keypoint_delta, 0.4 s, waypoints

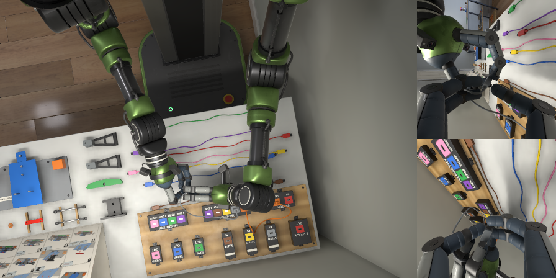R -64 1287 -53, 47 74 -48, 18 45 87, 4, tips 0 -11 129, 12 9 130, -12 12 130. L -61 1271 -57, -94 33 4, 33 94 0, 13, tips 0 16 130, 12 -15 131, -12 -14 131. Base. Camera 1401, 0 100 8, 100 0 0

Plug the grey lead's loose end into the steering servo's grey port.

R500500500501502504499498496t500504499i500499499m500494497 L501504516497493473499493471t500501500i500500500m500500500 B500500500
